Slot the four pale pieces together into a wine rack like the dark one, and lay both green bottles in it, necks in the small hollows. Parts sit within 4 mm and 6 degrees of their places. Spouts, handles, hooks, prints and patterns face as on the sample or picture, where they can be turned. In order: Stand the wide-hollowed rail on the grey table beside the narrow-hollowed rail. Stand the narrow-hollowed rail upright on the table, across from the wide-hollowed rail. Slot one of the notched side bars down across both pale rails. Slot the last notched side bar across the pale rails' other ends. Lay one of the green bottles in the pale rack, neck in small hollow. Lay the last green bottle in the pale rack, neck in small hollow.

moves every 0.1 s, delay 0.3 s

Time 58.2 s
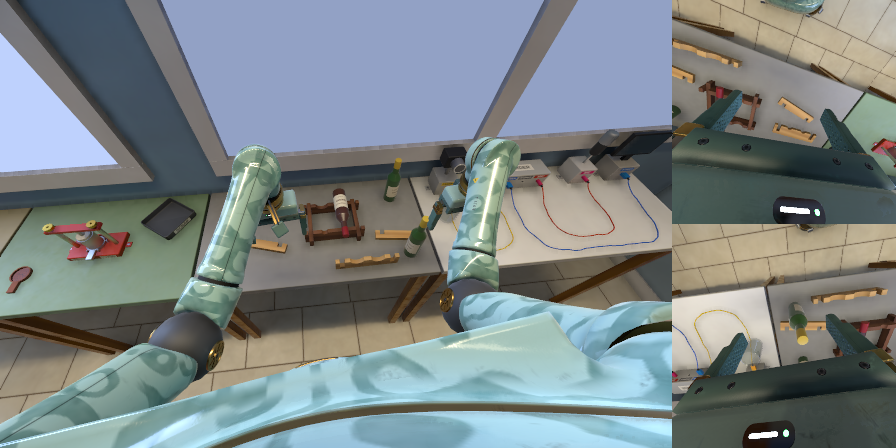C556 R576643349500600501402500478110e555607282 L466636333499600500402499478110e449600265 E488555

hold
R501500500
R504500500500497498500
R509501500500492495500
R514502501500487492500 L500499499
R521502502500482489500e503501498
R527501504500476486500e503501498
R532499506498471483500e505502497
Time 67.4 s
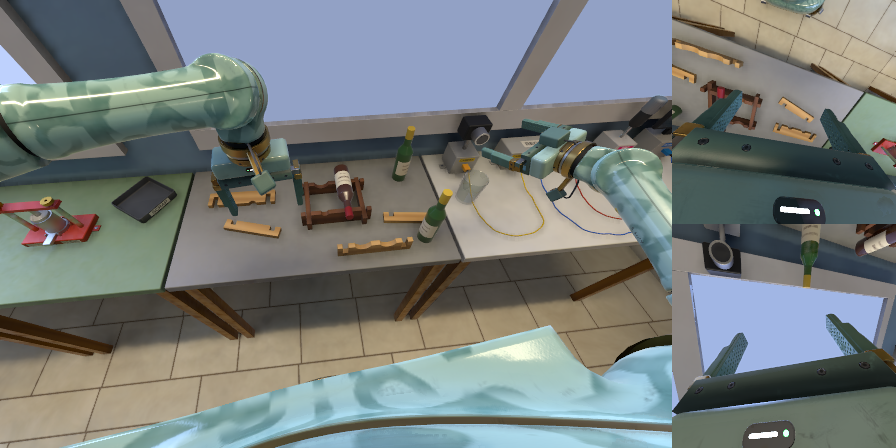C556 R596597378456531584419526448110e621584259 L468600327499600501402499478110e407538288 E488555

R487503498495496496460
R477505496492493493460
R470507494490491491460
R466508491489490489464
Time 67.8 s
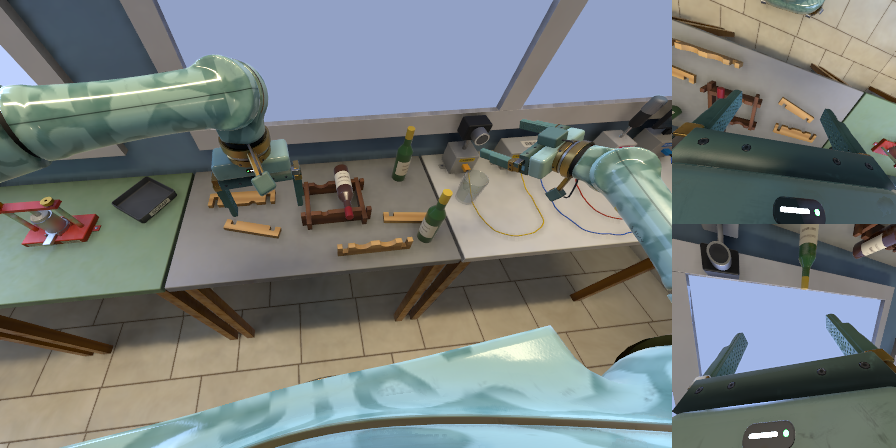C556 R594597378455533583420526446110e622583260 L468600327499600501402499478110e407538288 E488555

R464511488489489488500
R462514485489489488500
R461517482489489488500
R461520479490489488500
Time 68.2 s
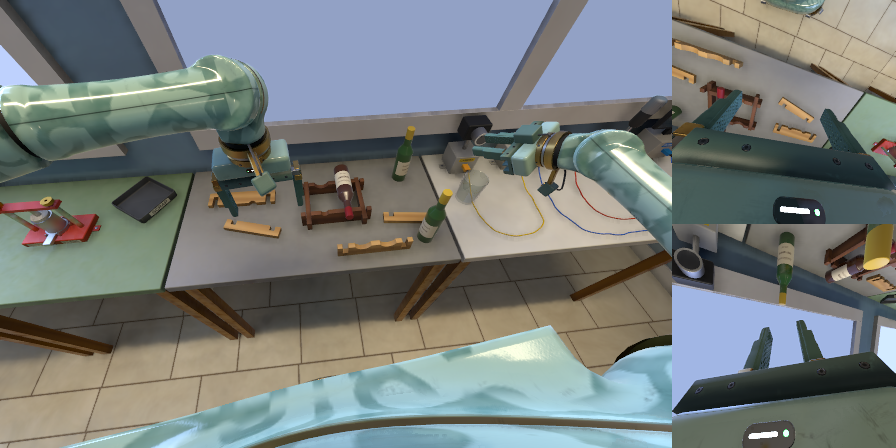C556 R582601375451551571432528432035e626575265 L468600327499600501402499478110e407538288 E488555

R460522477490488488500
R459524475490488487500e486513518
R460524475490488487500e482516519
R462526476491489487500
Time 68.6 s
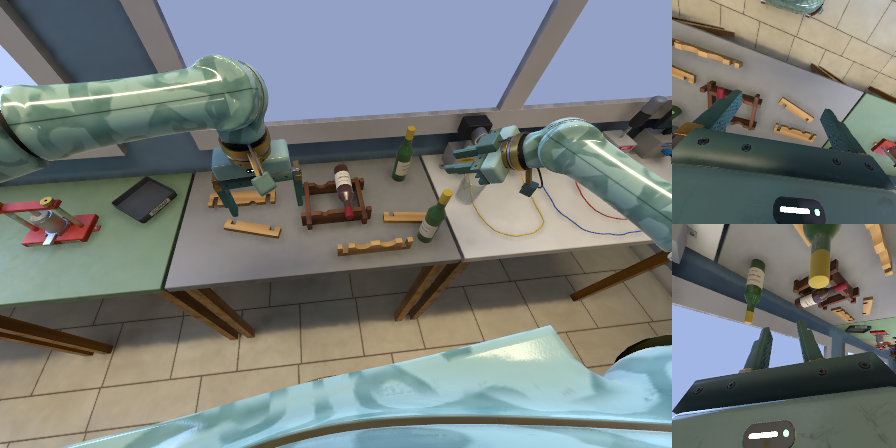C556 R565609367452569554449528419035e625572272 L468600327499600501402499478110e407538288 E488555

R464526477491489487500
R467528479491489487500
R470529481491489487500
R473531484491489486500
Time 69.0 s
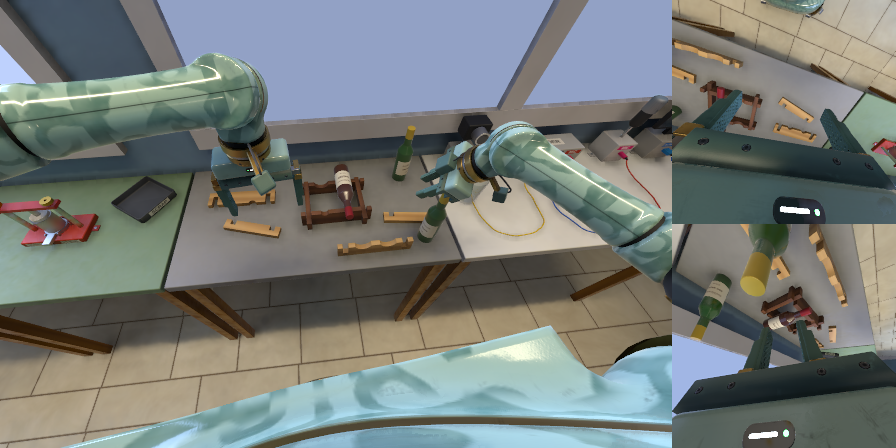C556 R549619357460584536468524408035e618577279 L468599327499600501402499478110e407538288 E488555

R477531486492489486500
R480533488492489486500
R483534490492489485500
R485535491493489486500
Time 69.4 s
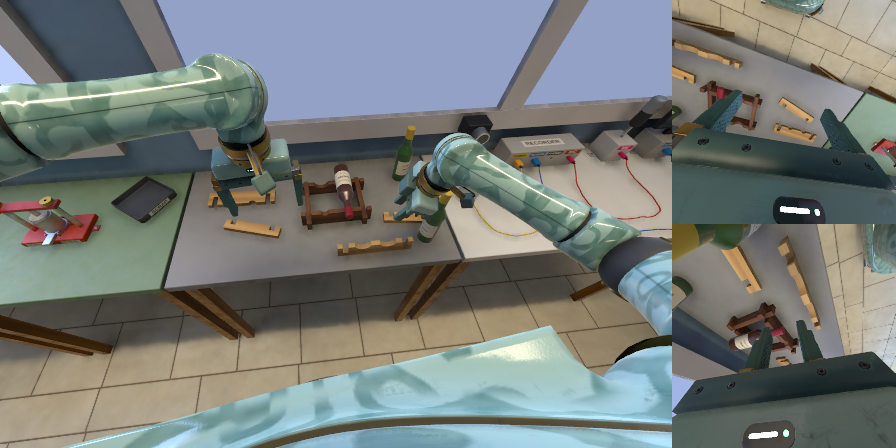C556 R537632350473594520488517402035e606584288 L468599327499600501402499478110e407538288 E488555

R488535492493491487500
R492531494494493490500
R496524496496495493500
R499513498
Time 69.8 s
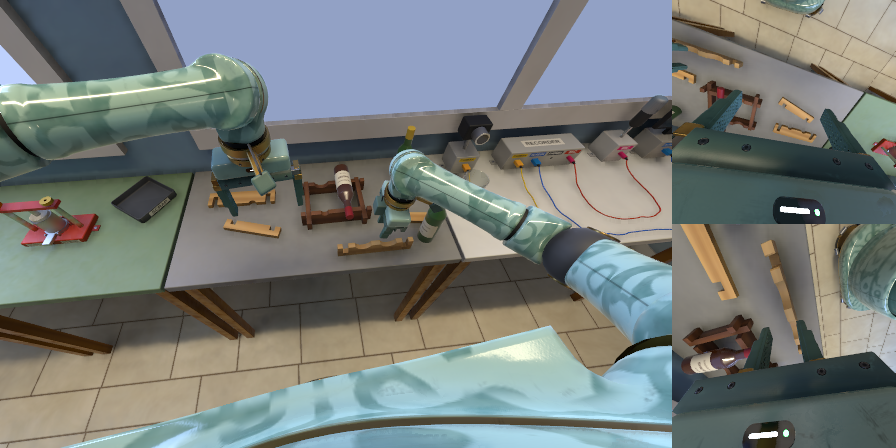C556 R530647346491599506506507400035e592588295 L468599327499600501402499478110e407538288 E488555

hold
hold
R500499500500500500500
hold
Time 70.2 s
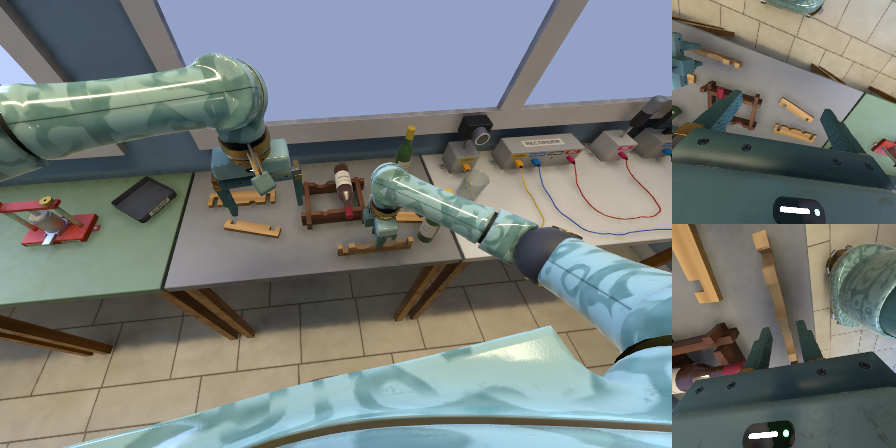C556 R528656344500600501512501401035e583591297 L468599327499600501402499478110e407538288 E488555

hold
R499511500
R498523500501499501500
R499527500
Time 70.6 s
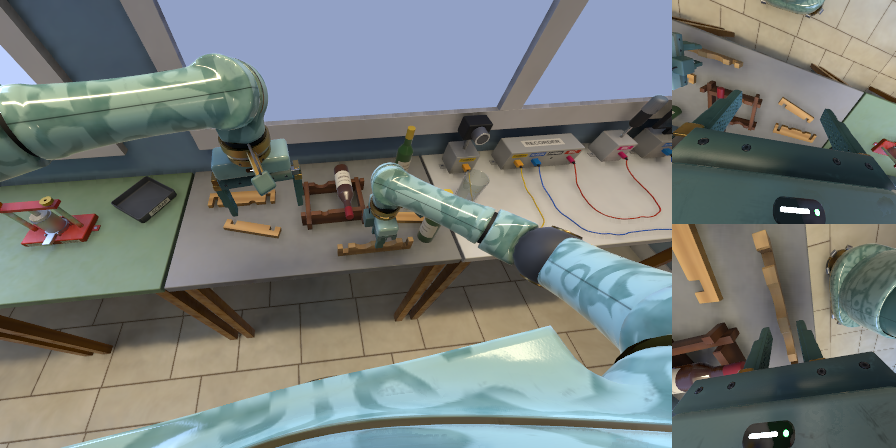C556 R528655345500600501512501401035e583591297 L468599327499600501402499478110e407538288 E488555

R500523500
R500516499500500500500
R499509499
R500504500
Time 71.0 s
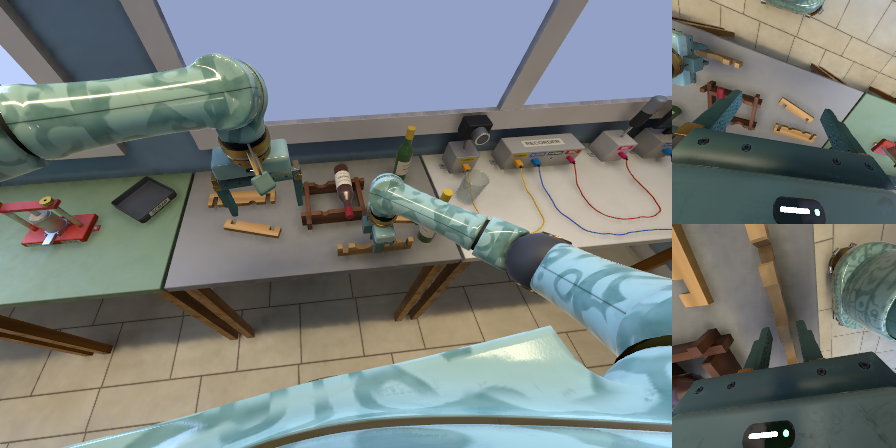C556 R528664345499600501513501401035e580593296 L468599327499600501402499478110e407538288 E488555

hold
hold
R500499499500500500465
hold
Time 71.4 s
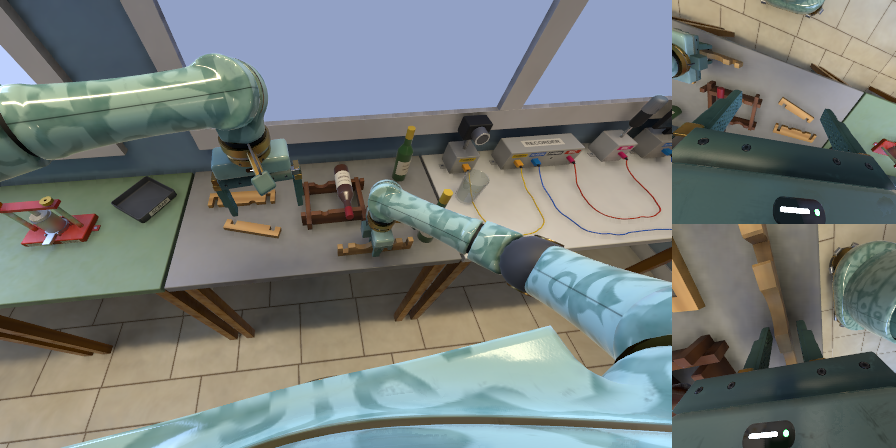C556 R528668345499600501513501401035e578595295 L468599327499600501402499478110e407538288 E488555

hold
hold
hold
hold
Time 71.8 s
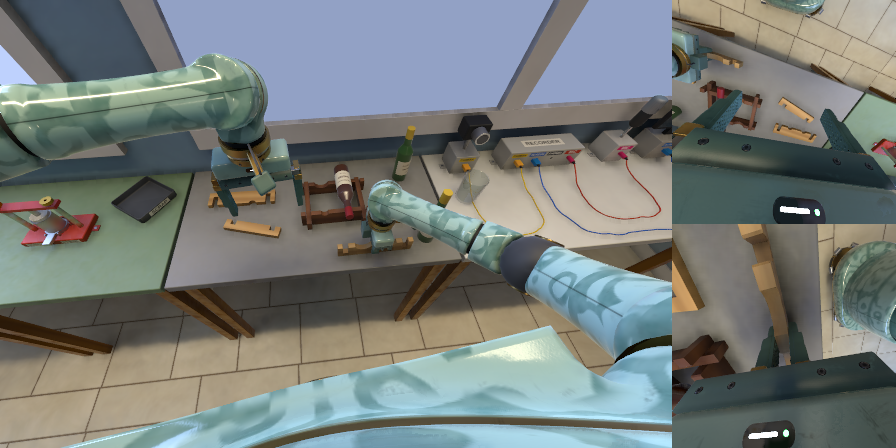C556 R528668345499600501513501401014e578595295 L468599327499600501402499478110e407538288 E488555

R500491500
R500481500
R501469497
R502461493
R502456491
R500457492
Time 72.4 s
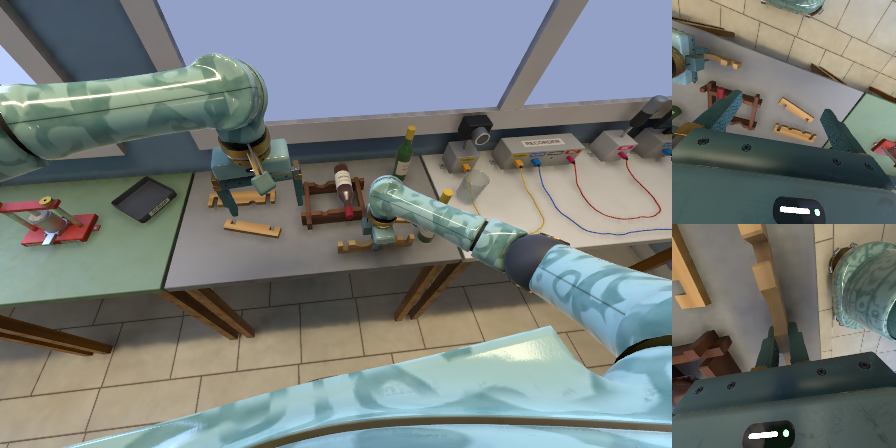C556 R528663345499600501513501401014e580594295 L468599327499600501402499478110e407538288 E488555

R497466498
R495477504e497495507
R496488505
hold
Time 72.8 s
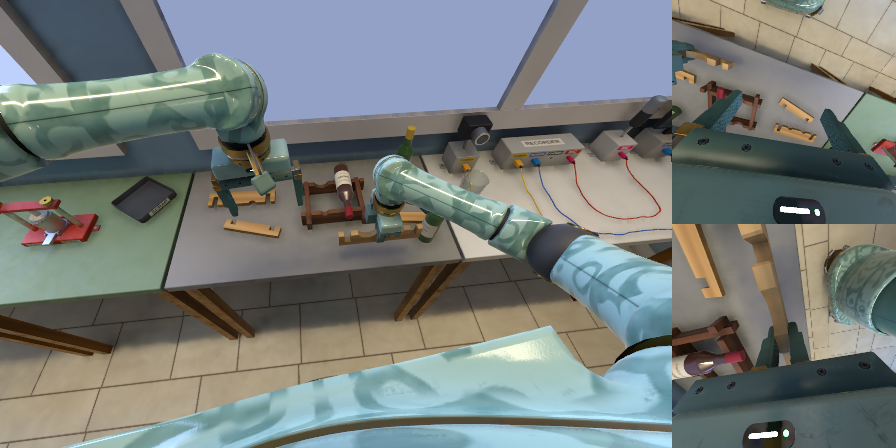C556 R528646342499600502513502401014e587589297 L468599327499600501402499478110e407538288 E488555

hold
hold
hold
hold
B502500502
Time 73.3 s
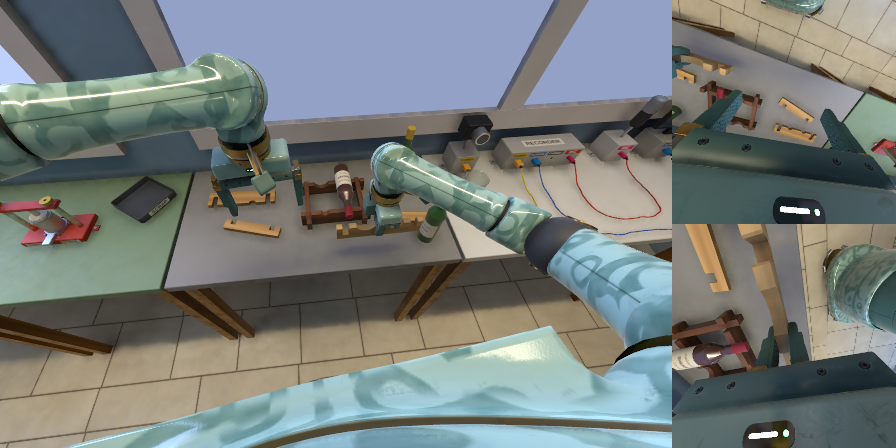C556 R527641343499600501513501401014e586588299 L468599327499600501402499478110e407538288 E488555

B504501505
B507503508
B510504512
B513504515
B516505519
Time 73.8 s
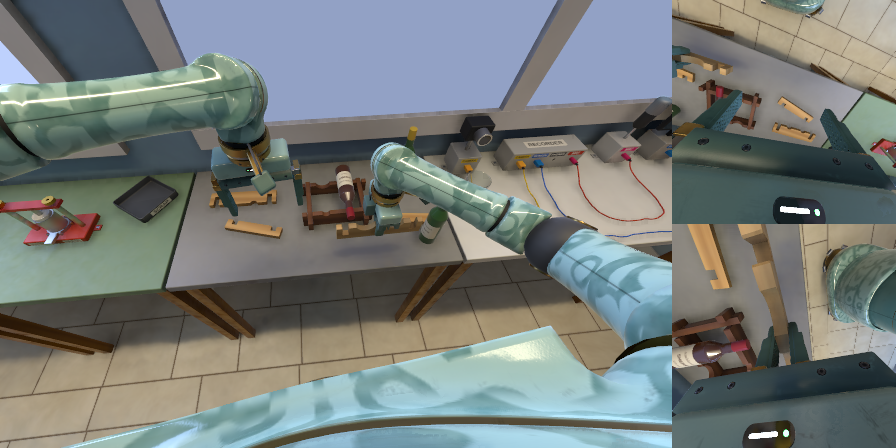C556 R527641343499600501513501401014e586588299 L468599327499600501402499478110e407538288 E488555

B518506521
B521507524
B523508526
B524509529
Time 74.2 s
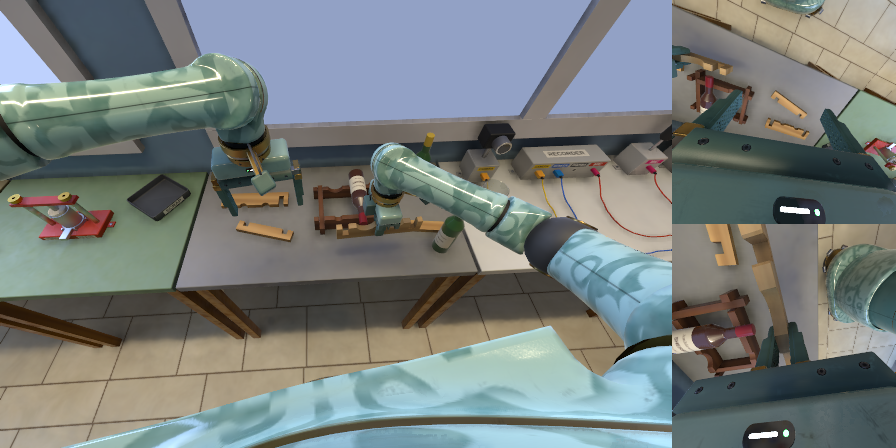C556 R527641343499600501513501401014e586588298 L468599327499600501402499478110e408538288 E488555

B525509530
R500499499 B526509531
B527510532
B527510532
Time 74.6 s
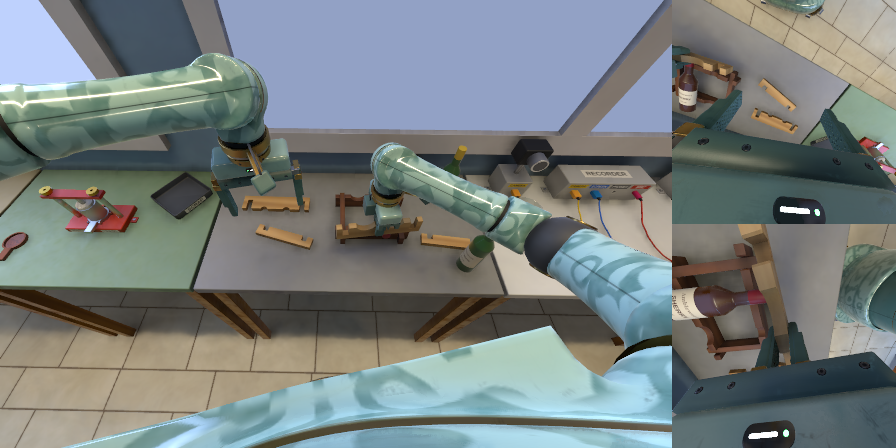C556 R527641343499600501513501401014e587588297 L468599326499600501402499478110e409538288 E488555

B528510532
B527509532
B526509531
B525509530
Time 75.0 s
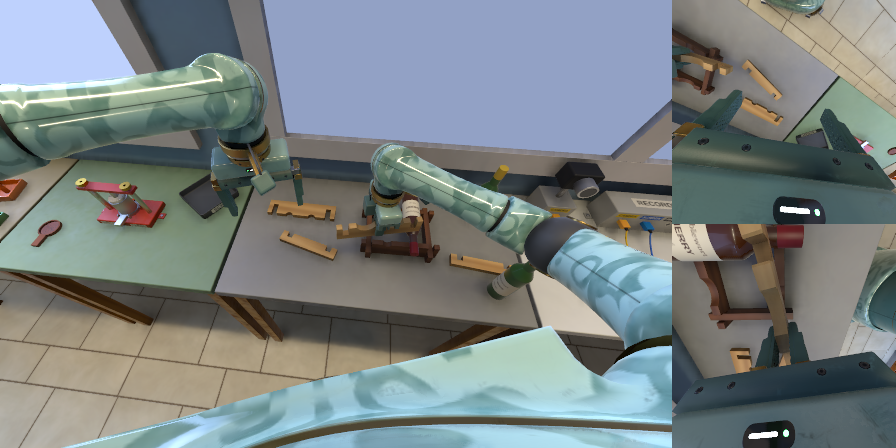C556 R527641343499600501513501401014e587588297 L468599326499600501402499478110e409538287 E488555

B524509528
B522508526
B521507524
B519506522
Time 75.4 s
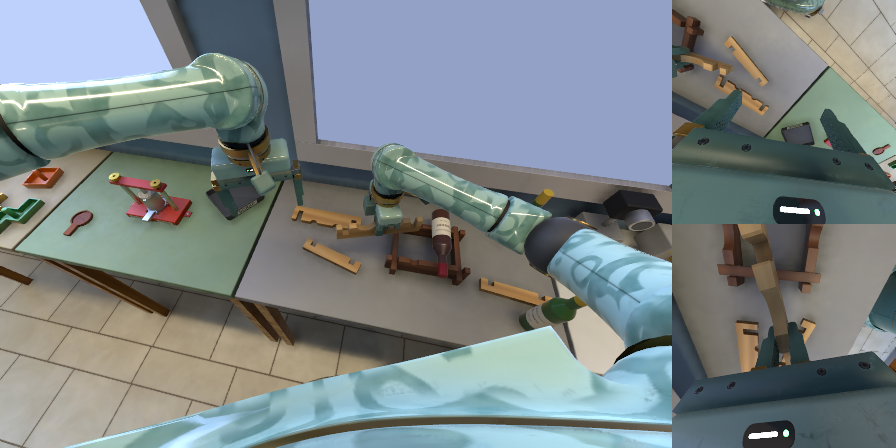C556 R527641343499600501513501401014e587588297 L468599327499600501402499478110e408538288 E488555

B516505518
B512504515
B510504512
B507503509
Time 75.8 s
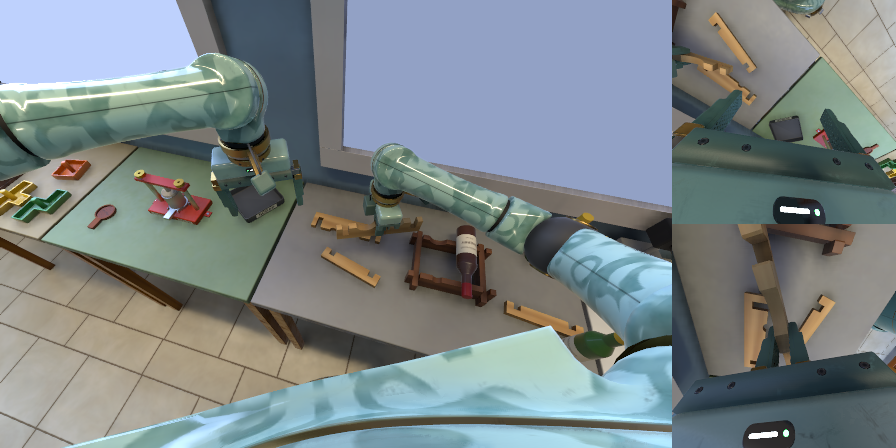C556 R527641343499600501513501401014e587588297 L468599326499600500402499478110e408538287 E488555

B504501505
hold
hold
L500499499
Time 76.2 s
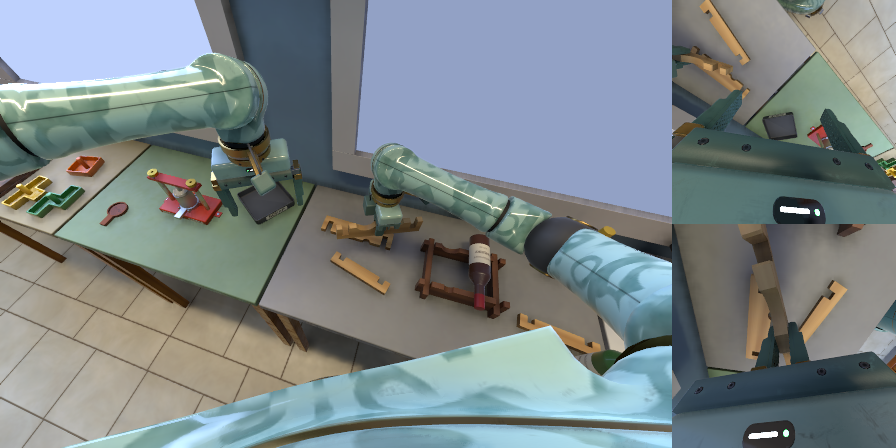C556 R527641343499600501513501401014e586588298 L468599326499600500402499478110e408538288 E488555

hold
hold
hold
hold
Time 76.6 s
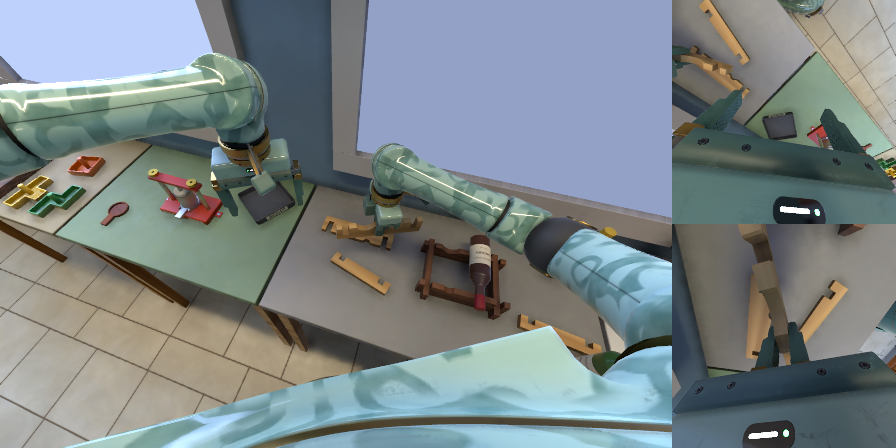C556 R527641343499600501513501401014e586588299 L468599327499600501402499478110e407538288 E488555

E494499
E473497
E442494
E411491
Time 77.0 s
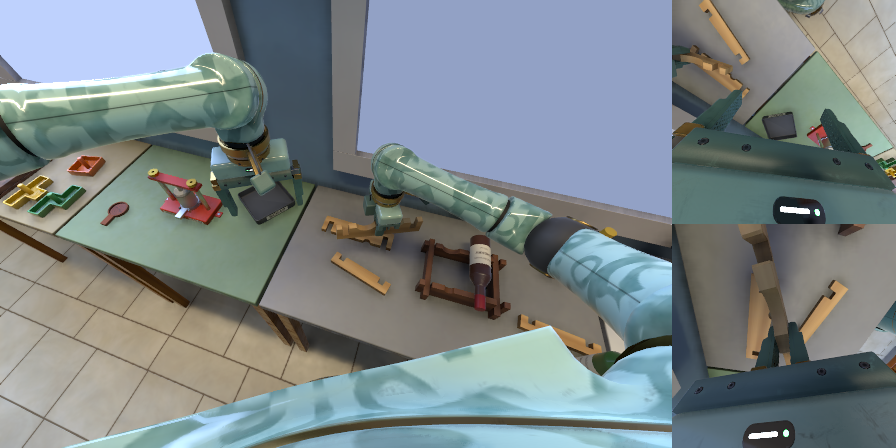C556 R527641343499600501513501401014e586588299 L468599327499600501402499478110e407538288 E488555

E395490
E399490
E424492
hold
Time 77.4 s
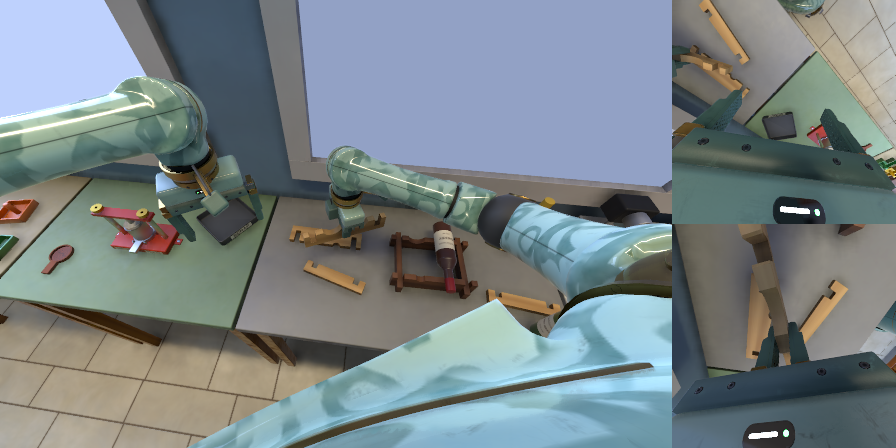C554 R499642345499600501537501407014e567588317 L446600315499600500411499455110e396539263 E474554

hold
hold
hold
hold
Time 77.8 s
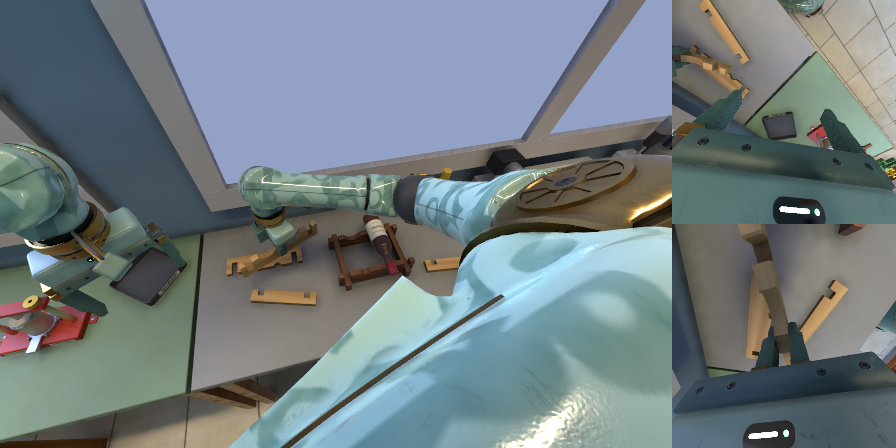C552 R464643338499600500564501423014e537589332 L423600293499600500429499430110e391539228 E456552

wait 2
R500502499500503500500
R500505498500507500500
R500510496500512500500
R500514495500516500500
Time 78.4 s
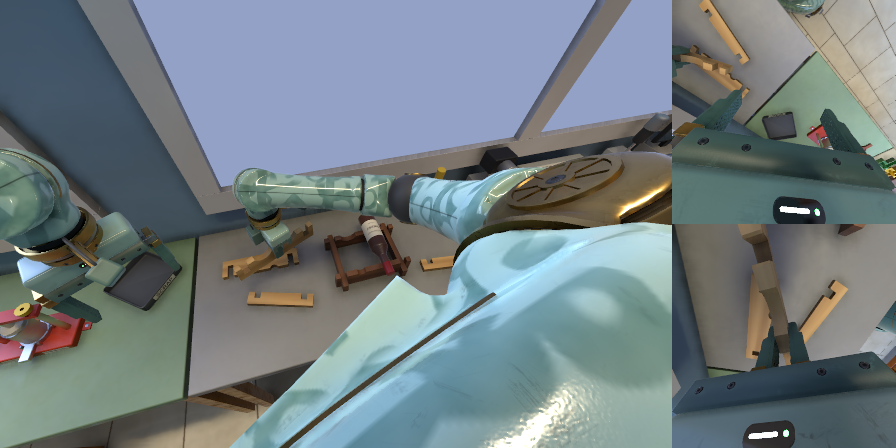C552 R462643338499600500564501423014e536589333 L422600292499600500430499429110e391539227 E455552

R500516494500518500500
R500518494501519500500
R500519493501519500500
R499519493500519500500
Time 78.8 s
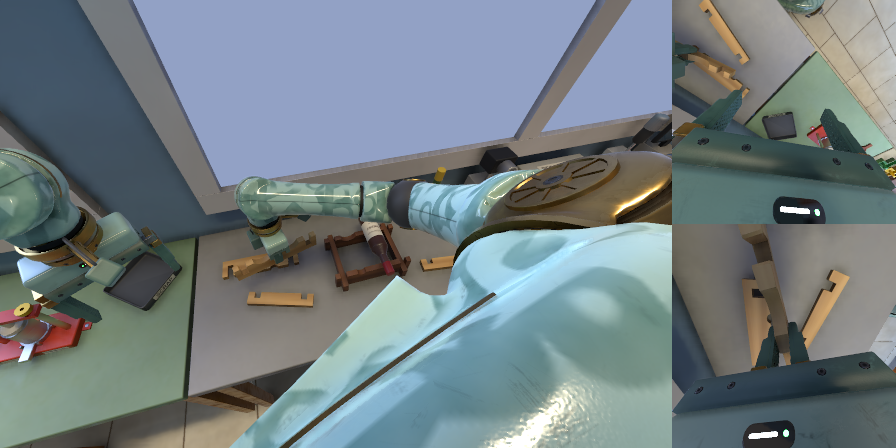C552 R462648336499600500548501413014e535591331 L422600292499600500430499429110e391539227 E455552

R500518494500518500500
R500518495500517500500
R500519497500513500500
R500517498500508500500
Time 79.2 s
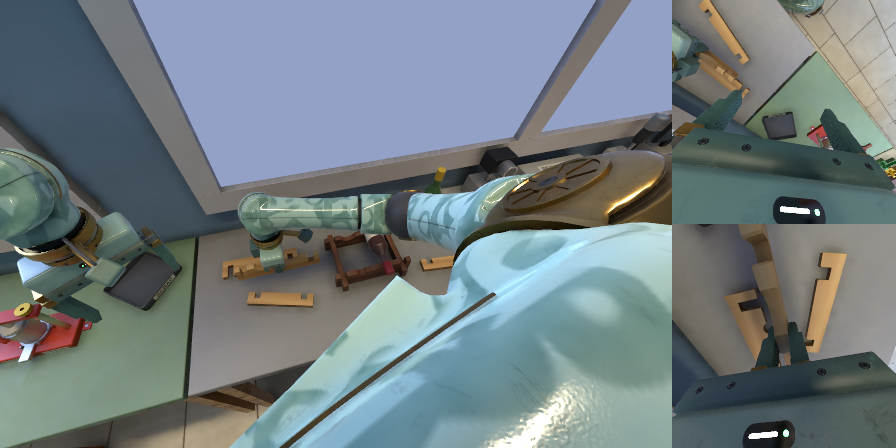C552 R462656334499600501522501403014e535594328 L422600292499600500430499429110e391539227 E455552

R500510499501504500500
hold
hold
hold
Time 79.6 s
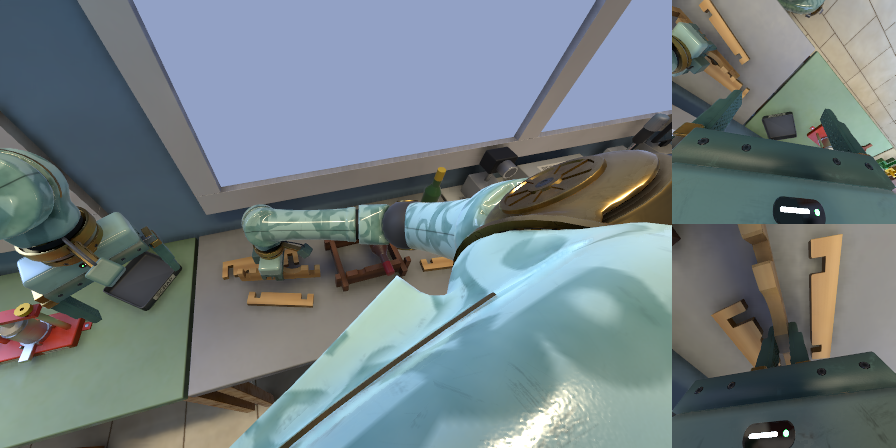C552 R462664333500600501506501400014e534597324 L422600292499600500430499429110e391539227 E455552

hold
R499506499499500501500
R498512498
R498512498
R499509499
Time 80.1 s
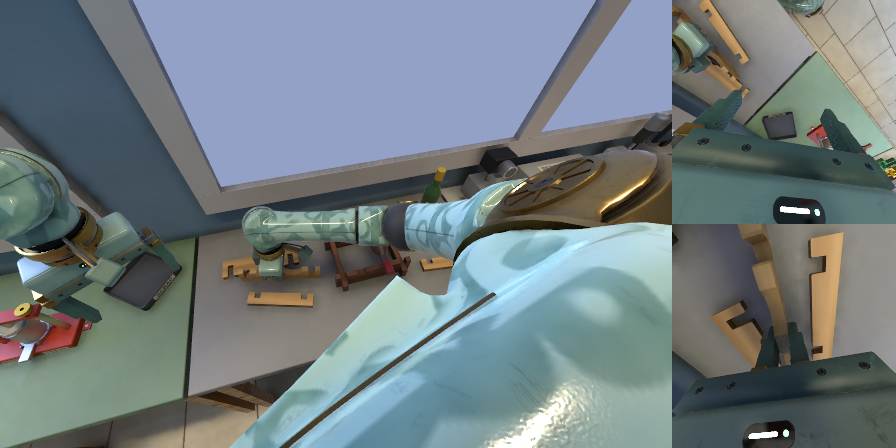C552 R462664333499600501505501400014e534597324 L422600292499600500430499429110e391539227 E455552

hold
hold
hold
R500500500
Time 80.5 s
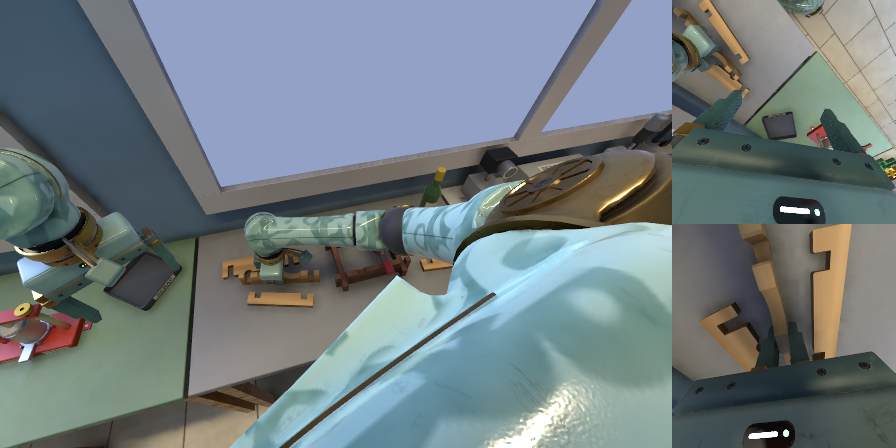C552 R461669332499600500505500400014e532599322 L422600292499600500430499429110e391539227 E455552

R500500500500500500512
hold
hold
hold
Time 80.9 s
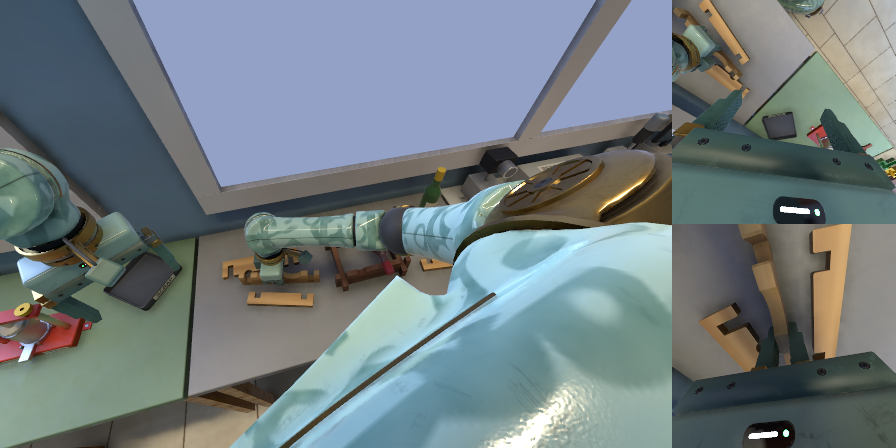C552 R461669332499600500505501400017e532599322 L422600292499600500430499429110e391539227 E455552

hold
R500492500
R500484500
R500475500
R500469500
R500465503500499499500 L500498499
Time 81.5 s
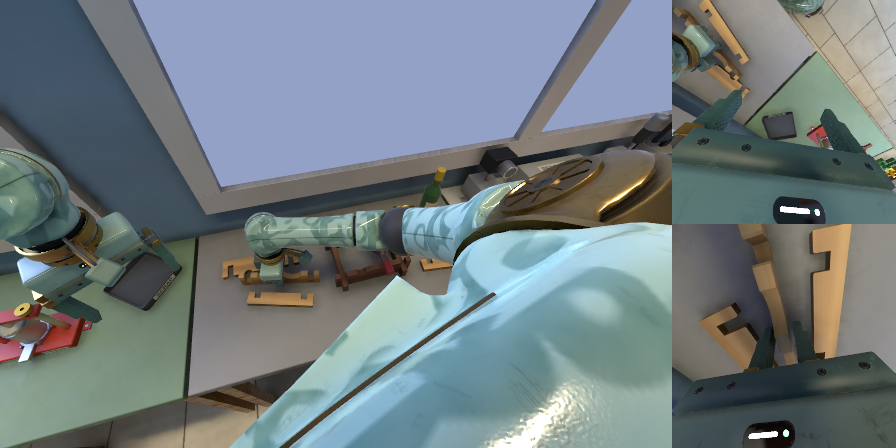C552 R461668332499600500505501400026e532598322 L422600292499600500430499429110e391539227 E455552

R498467508500497497537 L500497499
R496483518501494493500 L499493499
R494501528501491489500 L498489498
R493510532501490488500 L497488497500501500500
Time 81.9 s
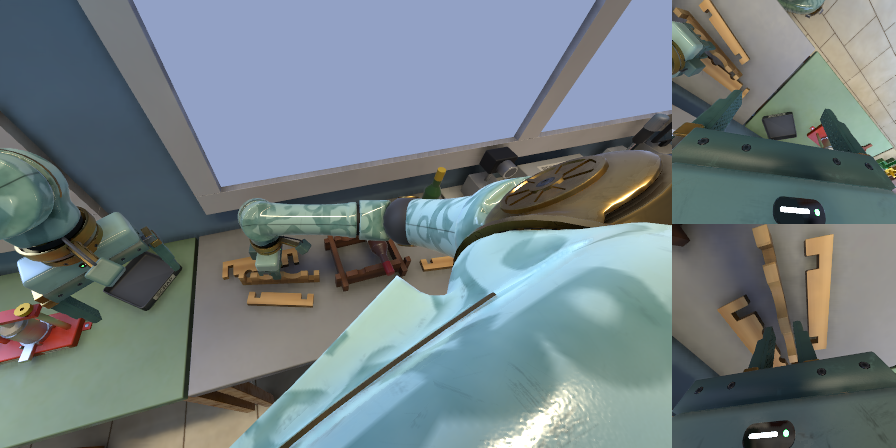C552 R461656333499600501506501400026e534595326 L422600292499600500430499429110e391539227 E455552

R494512530502491489500 L497489497
R498513520502493492500 L498492498
R501513511502495495500 L500495499
R502509505
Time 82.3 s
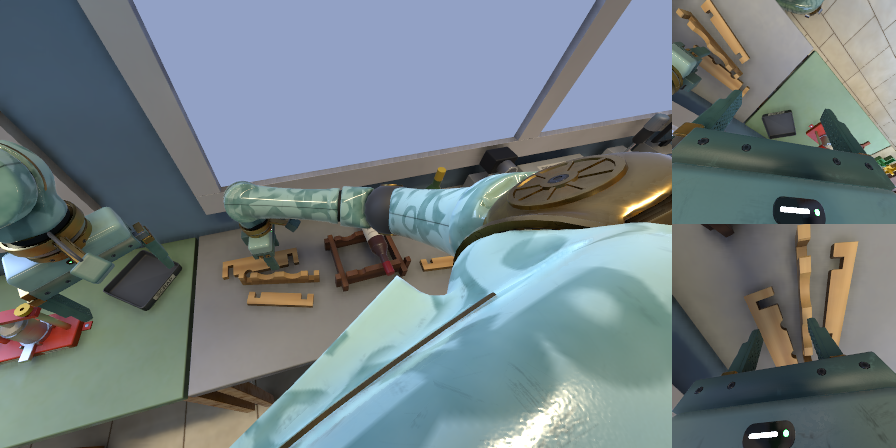C552 R459654343512599502517500401063e523591328 L421597292499600500430499429110e391537226 E455552

hold
hold
hold
R503511499
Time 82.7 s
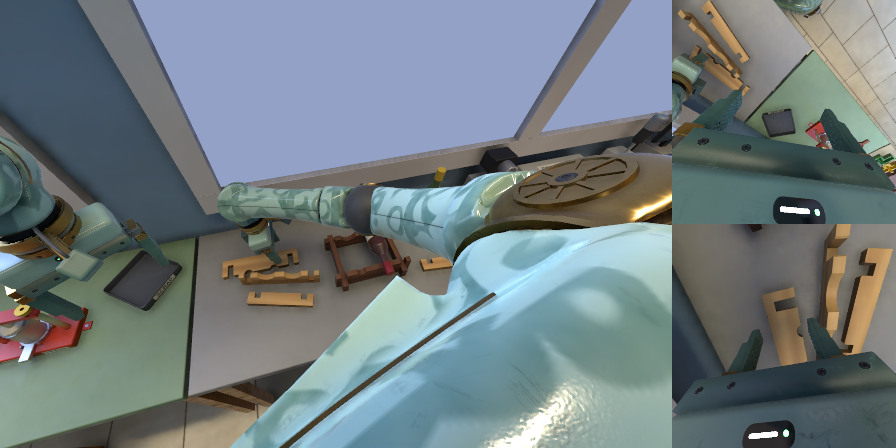C552 R458659349520598506524501403063e515589326 L420594291499600500429499429110e391535225 E455552

R505522500
R506526501
R506523501
R504516500
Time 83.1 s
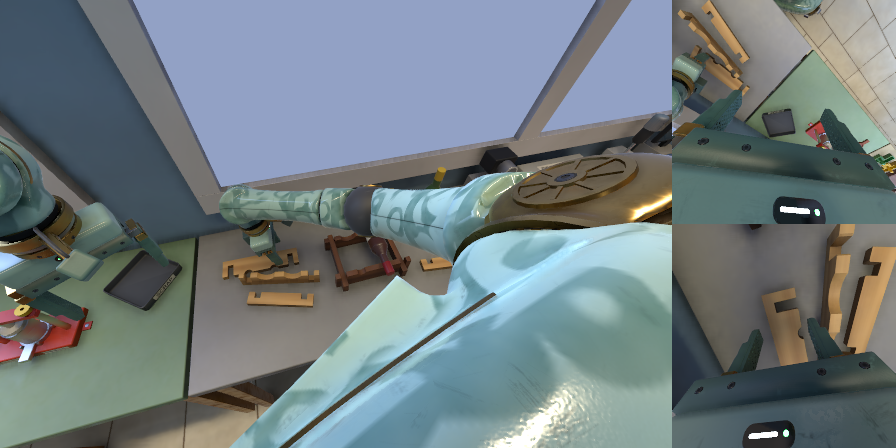C552 R459662349520598506524501403063e515589326 L420594291499600500429499429110e391535225 E455552

R502509500
hold
hold
hold
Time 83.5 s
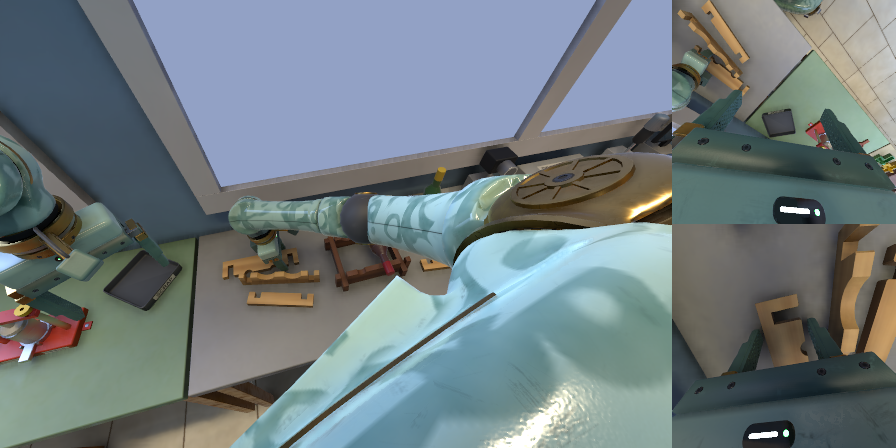C552 R461670350520598506524501403063e514591323 L420594291499600500429499429110e391535225 E455552

R501499499500500500460
R501500499500500500460
R500500500500500500460
R500500500500500500490
